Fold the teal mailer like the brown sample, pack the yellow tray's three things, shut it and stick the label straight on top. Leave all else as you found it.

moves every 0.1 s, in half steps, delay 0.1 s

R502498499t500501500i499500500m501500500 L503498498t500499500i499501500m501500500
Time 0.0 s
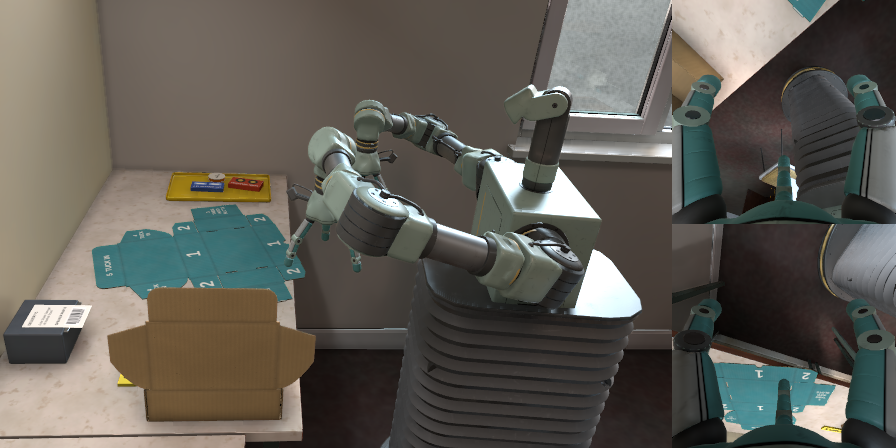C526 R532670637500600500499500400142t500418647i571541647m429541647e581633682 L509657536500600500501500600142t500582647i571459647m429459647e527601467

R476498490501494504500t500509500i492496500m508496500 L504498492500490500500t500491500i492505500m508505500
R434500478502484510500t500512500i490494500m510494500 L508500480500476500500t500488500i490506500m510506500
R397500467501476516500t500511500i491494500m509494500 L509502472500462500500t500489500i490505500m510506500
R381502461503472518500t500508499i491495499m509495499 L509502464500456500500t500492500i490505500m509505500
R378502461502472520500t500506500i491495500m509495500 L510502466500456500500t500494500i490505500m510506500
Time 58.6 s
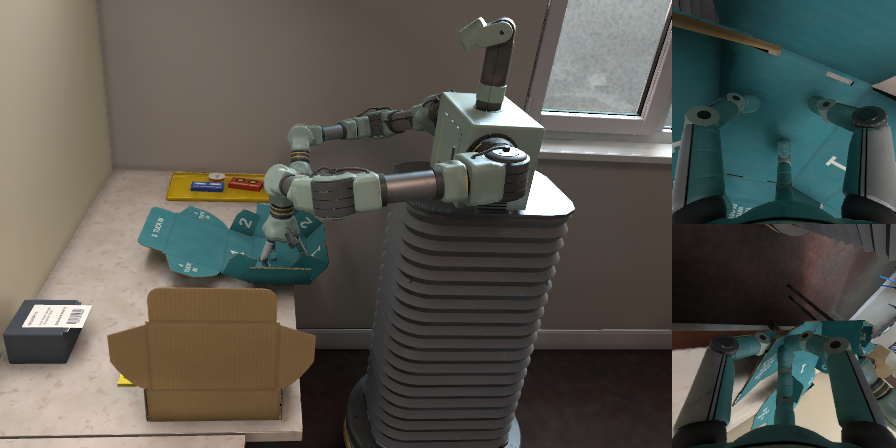C526 R488696669506576436507436424003t500487643i506505639m495505639e548645735 L481702594499600501443500418064t500539645i534482644m463479645e513621534

R494464492508500502500t500519487i480487483m519488484
R494464487511500502500t500521484i477486479m521486480
R496466483516500501500t500521485
R498466480518500502500t500524484i474484477m524485479
R499464474525500505500
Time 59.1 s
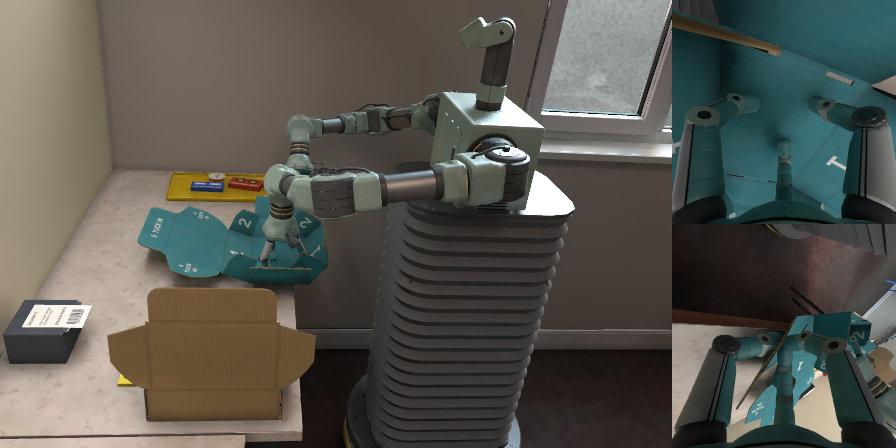C526 R487690666506581441507441420000t500489642i505504639m495504639e546643734 L481702594499600501443500418064t500539645i534482644m463480645e513621534

R500460466532500504500
R501454453538500505500t500524484i474484476m525484478
R502448443542500505500m525484477
R503448434542500505500t500524483i473484475
R503452430545500505500
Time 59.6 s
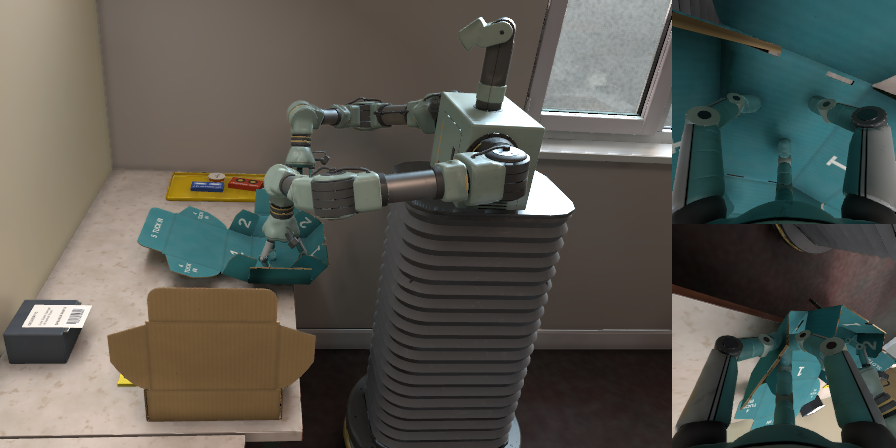C526 R488680657503594467508467406000t500490642i505503641m496503640e532636727 L481702594499600501443500418064t500539645i534482644m463480645e513621534

R504458424543500506500
R504464422542500505500m525485476
R503474417539500504500
R504484414538500505500
R504492414536500507500t500524484
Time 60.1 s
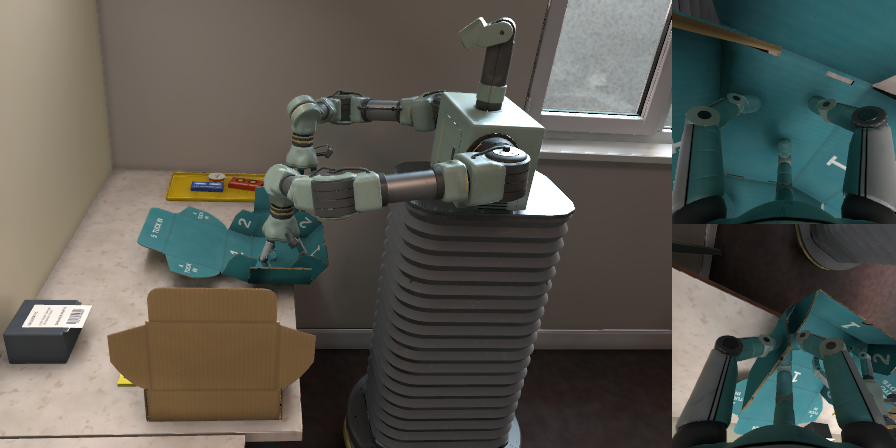C526 R490673643501600495509495400000t500490642i505503641m496503640e516628712 L481702594499600501443500418064t500539645i533482644m463480645e513621534

R505498419532500504500e439452384
R502500443522500504500
R497500475508500502500t500518489i478487482m520488483
R492496520488500501500t500506497i492495495m507495495
R490494556473500499500t500499500i501500500m499500500
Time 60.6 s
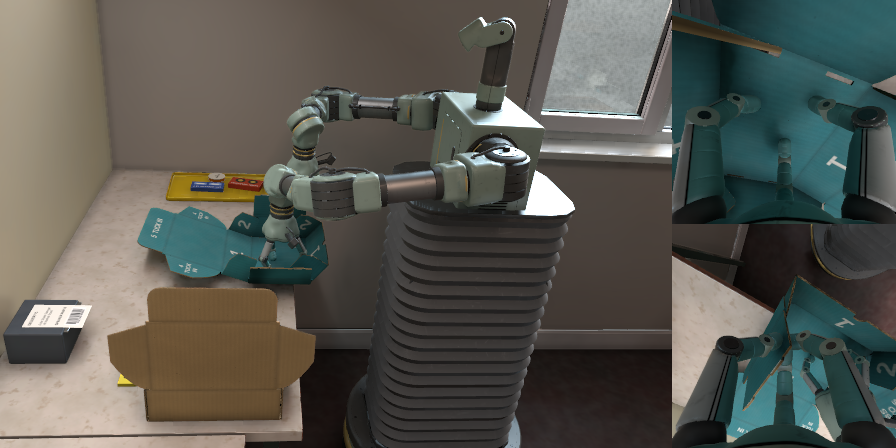C526 R491673631499599513509513401000t500490642i506504641m496504640e504620692 L481702594499600501443500418064t500539645i533481644m463480645e512621534

R487496580464500498500t500499500
R487500587464500498500i500500499
R488500584469500497500
R490492580473500497500t500501499
R491470567482500498500
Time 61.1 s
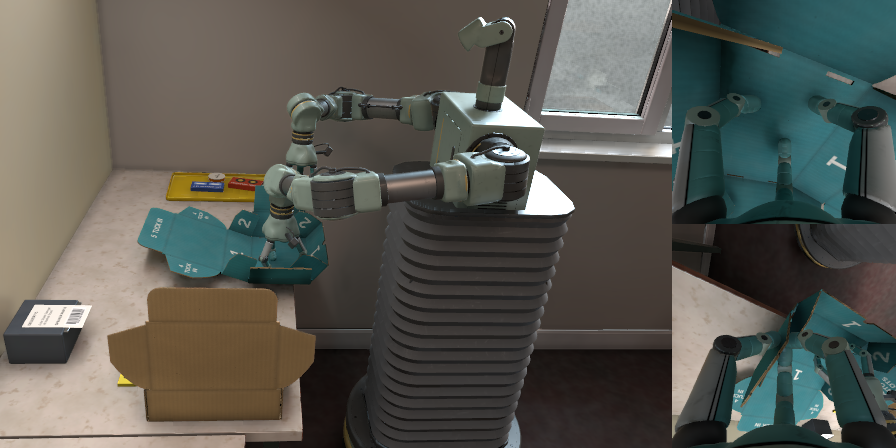C526 R489673648501599489509488401004t500488643i508505642m494505641e517626714 L481702594499600501443500418064t500539645i533482644m463480645e513621534

R496452554t500502498
R497456531
Rt500500499i502501501m498501501
Rt500496503i505503503m494503503
Rt500493504i507504503m492504504
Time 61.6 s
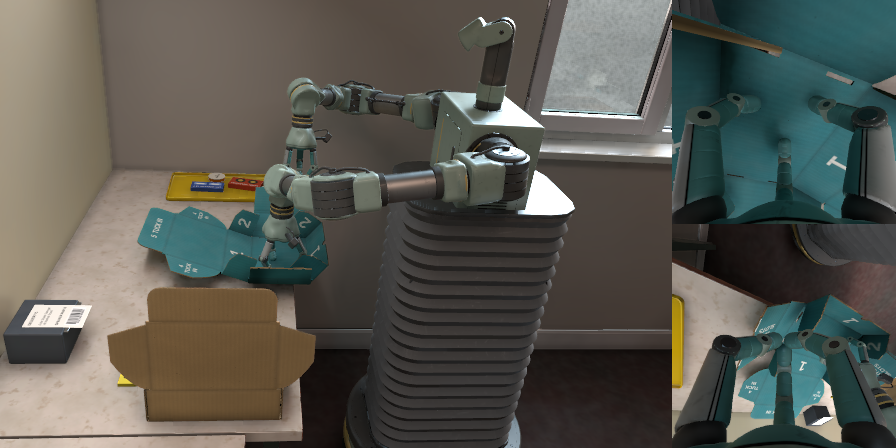C526 R488666657501598482509482402004t500489641i509505642m493505641e525623724 L481702594499600501443500418064t500539645i533482644m463480645e513621534

Rt500493504i507504503m492504504
Ri505503502m494503503
Ri503502502
R502498496t500499501
Rt500499501m499501501
hold
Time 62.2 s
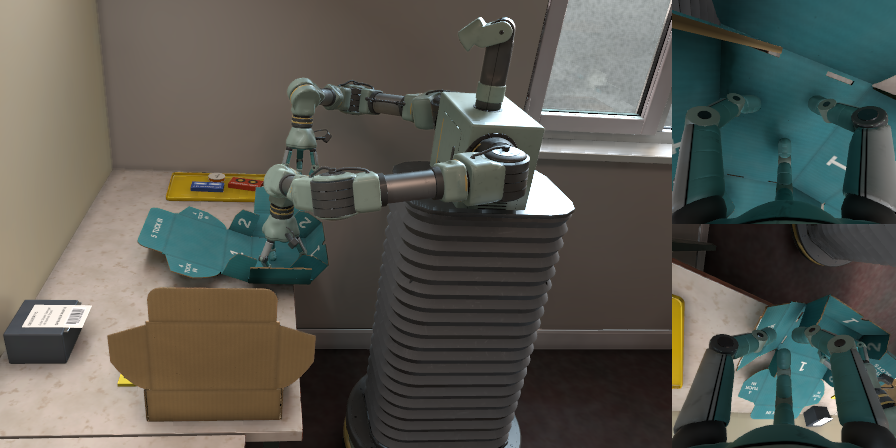C526 R488666657501598483509483402022t500481646i517510646m484509646e524623724 L481702594499600501443500418064t500539645i533482644m463480645e513621534

hold
R466492472506498491500t500499500i501500500m499500500
R431486450513498484500
R406488431516496481500
R400496430517496483500i501501500m499501500
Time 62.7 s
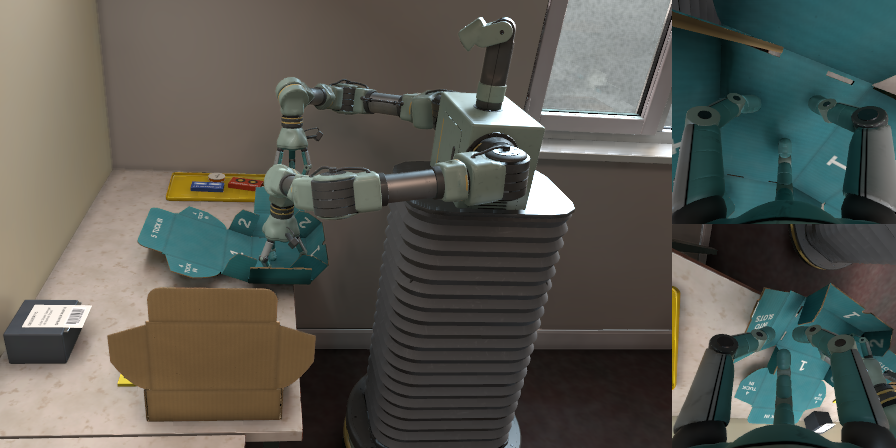C526 R481665652508599487509486401025t500480647i518510646m482510647e518621717 L481702594499600501443500418064t500539645i533482644m463480645e513621534

R403512434515498487500
R405526440513498491500
R408538445513500494500
R412546447512500496500
R429562457509500499500
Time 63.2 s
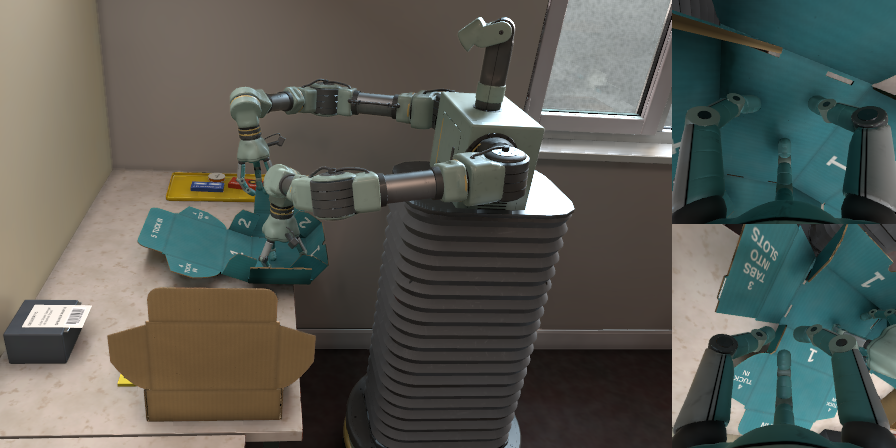C526 R457671637519598499509497400026t500479647i518511647m482511647e501615682 L481702594499600501443500418064t500539645i533482644m463480645e513621534

R452580470507500500500t500502500i498499500m502499500
R475576485t500504498i495497498m505497498
R491552494t500503500i498499500m502499500
R497530499t500505498i495497497m506497497
R502522499t500511495i487492493m514492493
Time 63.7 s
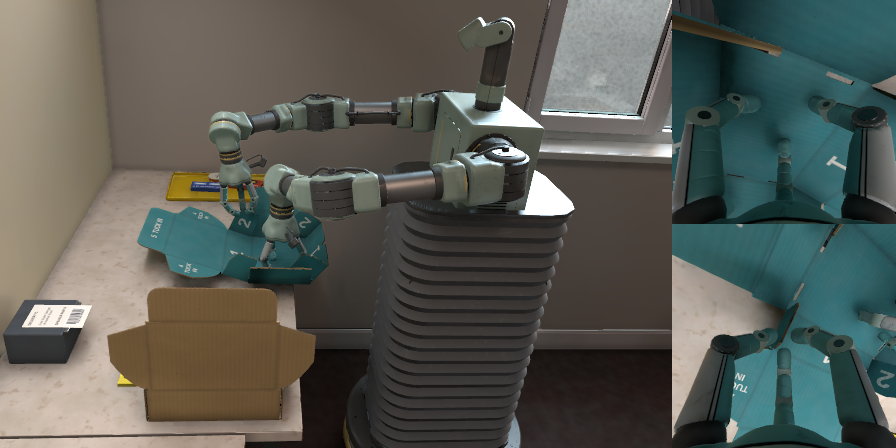C526 R450684633519598502510500400019t500483646i515509646m485509646e499620669 L481702594499600501443500418064t500539645i533482644m463480645e512621534

R503522501t500501500i499499500m501499500
R502520499t500507497i490494495m509494495
R502516499t500515492i483490488m518489487
Rt500520488i477487482m523486482
R504504499t500516491i483490487m518489487
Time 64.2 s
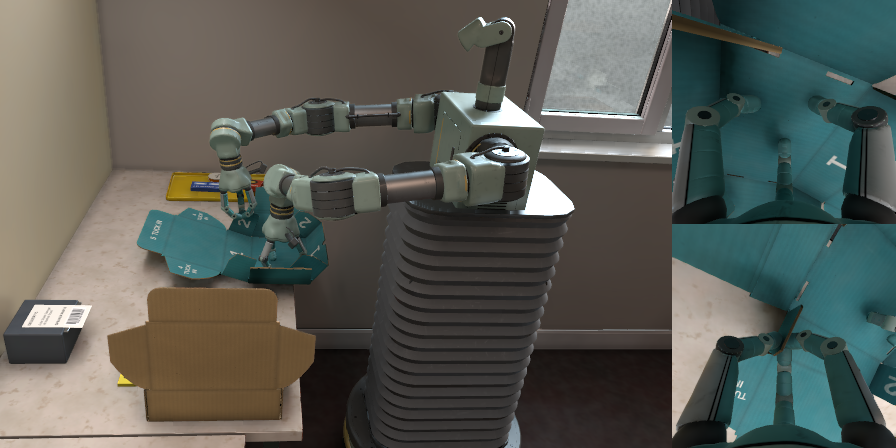C526 R450688633519598502510500400000t500490643i506504641m494504641e499623668 L481702594499600501443500418064t500539645i533482644m463480645e513621534

Rt500518489i480488484m520487484
Rt500524483i473484475m527483475
Rt500525482i472483473m528482473
Rt500525482
Rt500525482m528482472
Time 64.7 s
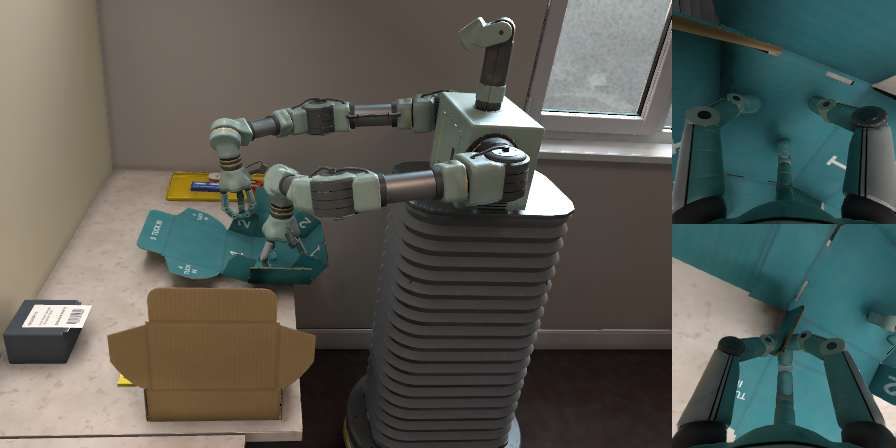C526 R450688633518598502509500400000t500491643i505505641m495505641e499623668 L481702594499600501443500418064t500539645i533482644m463480645e512621534

Ri472482473
hold
R517500503500500507500
R535498505500500514500
R551496506500500522500
R558500506500500524500
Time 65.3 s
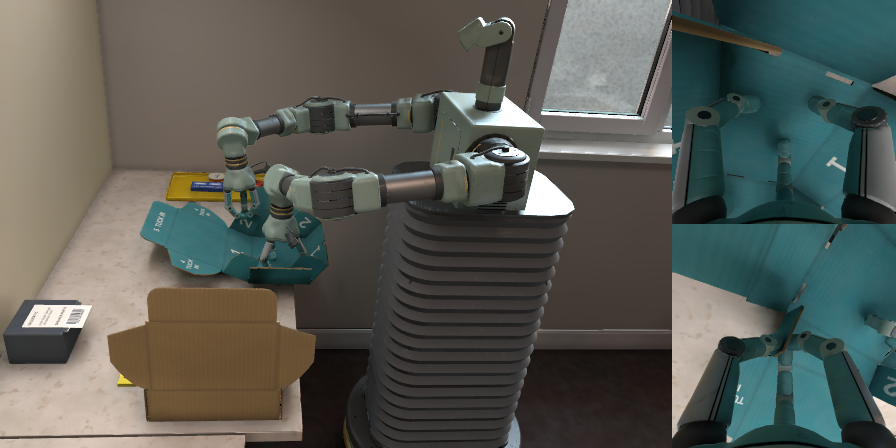C526 R453687633513599501510500400000t500491643i505505641m495505641e500624674 L481702594499600501443500418064t500539645i533481644m463480645e512621534

R559508505503500525500
R559514505503500525500i472482472
R559522505503500525500
R558528506504500524500
R544526504504500517500m528482473
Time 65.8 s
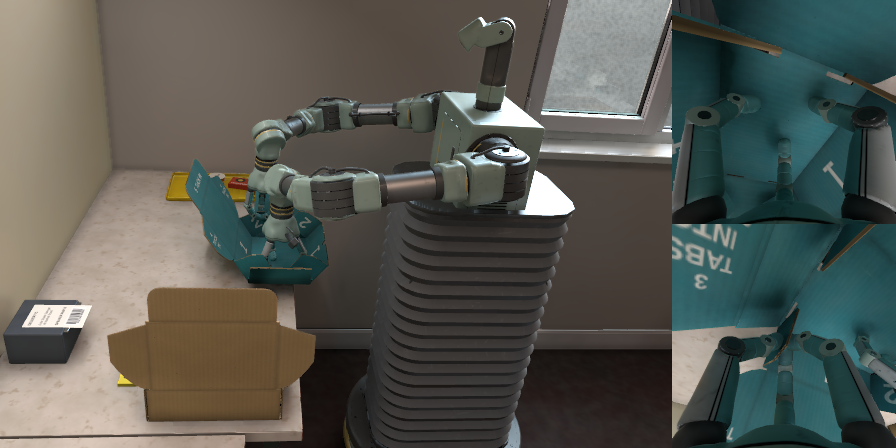C526 R464688634490599502509503400000t500492643i505505642m495505641e505628692 L481702594499600501443500418064t500539645i533482644m463480645e512621534

hold
R513512501502500499500
hold
hold
L507496493
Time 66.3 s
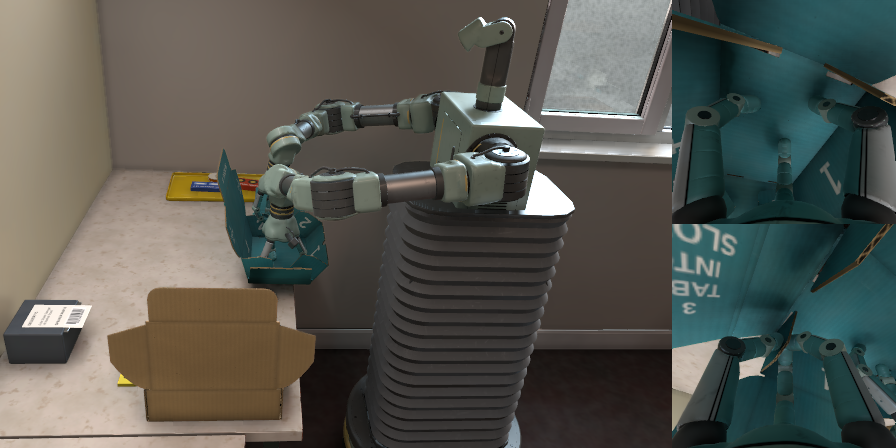C526 R467689634483599503510505401000t500492643i505505642m495505641e508631696 L481702594499600501443500418064t500539645i533482644m463480645e512621534

L507466493
L505438494
L502414499m499499501
L504402499t500509502i508495502m493496502
L505396497501498502500t500521502i521488502m480488502
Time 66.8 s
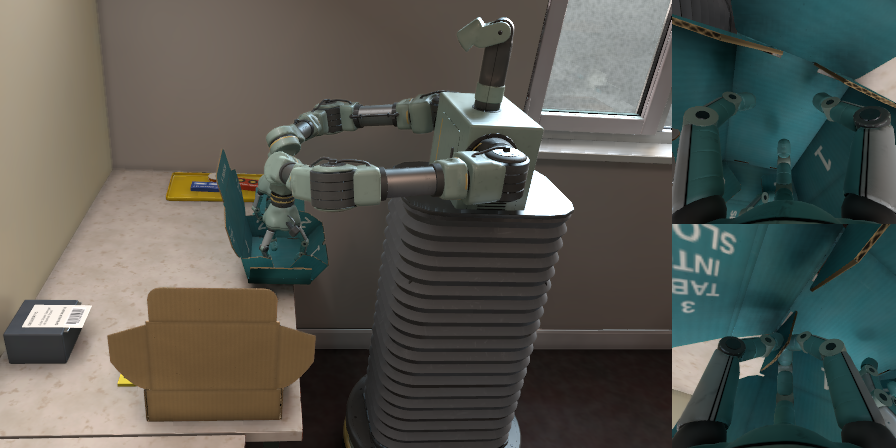C526 R467689634484599503510505401000t500492643i505505642m495505641e508631696 L481691593500600500443500418074t500545646i539478647m461477647e512615532

L513398484507490503500t500533500i528484500m473484500
L520410469513482505500i523487498m477487498
L526430457519476506500
L529448451523472508500
L531460449523470508500
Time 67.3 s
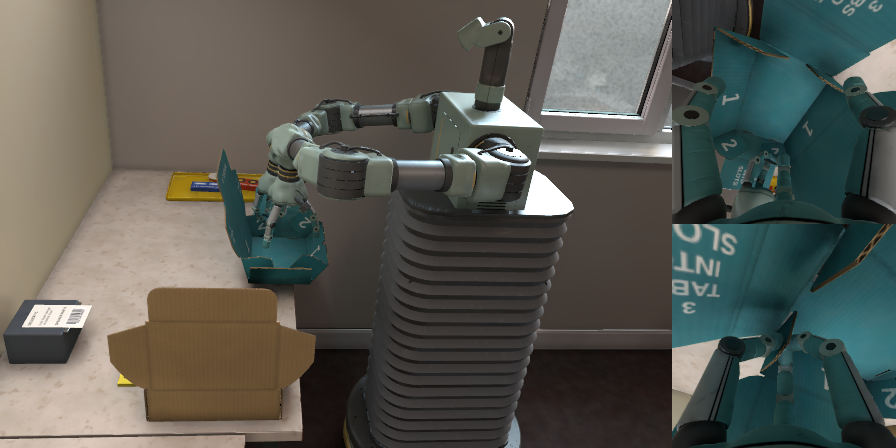C526 R467689634484599503510505401000t500492643i505505642m495505641e508631696 L484671588496600509452506412141t500579647i568461647m432461647e516604521

L532466448523470508500
L532468451521470510500
L533470450523470508500
L533474446523470508500e564516414
L532482437523470506500e573520413
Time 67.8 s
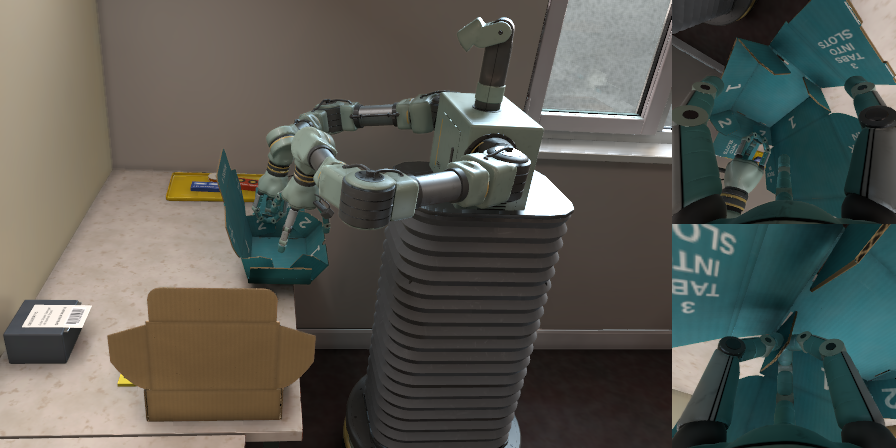C526 R467689634484599503510505401000t500492643i505505642m495505641e508631696 L491663575483595526476521405142t500580647i569461647m431461647e530607496

L532496424523472506500e587528408
L534510413525472505500
L538520403525472505500
L537526399525472505500
L537532399525474505500
